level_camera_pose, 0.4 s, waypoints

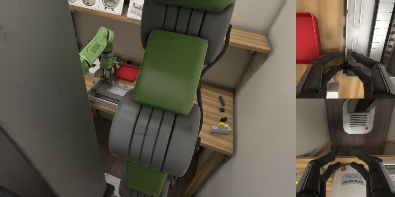R 111 524 430, 0 100 0, -94 0 35, 25, tips 19 -21 146, 18 20 147, -18 20 147, -18 -20 147. L -173 615 806, 3 100 -1, -35 0 -94, 24, tips 18 20 147, 18 -20 147, -18 -12 145, -18 12 145. Base. Camera 1442, 6 68 73, 100 -8 0
R528631357500600500406500535025t500500500i500500500m500500500r500500500 L457654451503600499465500406024t500500500i500500500m500500500r500500500 B500500500

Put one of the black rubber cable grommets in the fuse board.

R528631358500600500406500535026 L457657451500600501466501406023t500500499m500517492r500482492
